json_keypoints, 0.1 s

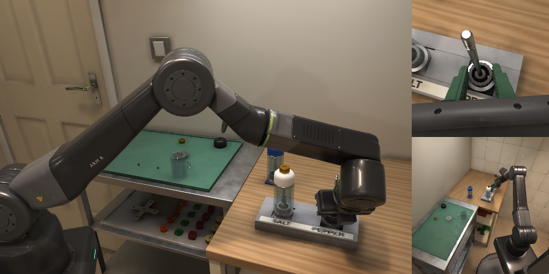R 759 -32 59, 16 62 -77, 97 -25 0, 34. Base. Camera 364 -651 603, 14 89 -43, 98 -19 -7
{"arm": {"points": [739.5, -106.6, 150.8, 732.4, -25.5, 58.6, 784.8, -39.1, 58.5]}, "base": [0.0, 0.0, 0.000]}

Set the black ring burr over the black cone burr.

{"arm": {"points": [738.4, -107.4, 146.0, 747.9, -30.7, 53.7, 767.3, -35.7, 53.7]}, "base": [-0.1, 0.0, 0.000]}
